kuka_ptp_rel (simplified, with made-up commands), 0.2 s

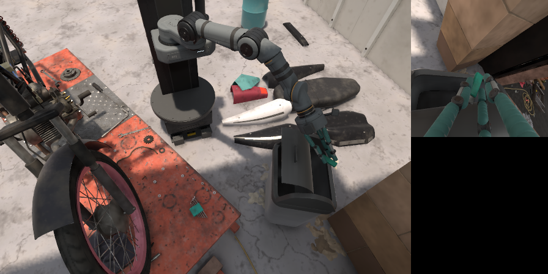R joints -27 -9 76 53 95 -12 8, 806 448 339, 71 30 -63, 58 26 77, 29. Torso joints 436. Base. Camera 1110 -113 1143, -56 13 -82, 27 96 -4

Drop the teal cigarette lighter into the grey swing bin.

PTP_REL {A1 -0.01, A2 0.00, A3 0.11, A4 -0.13, A5 -0.04, A6 0.01, A7 0.03}
GRIP(44.9)
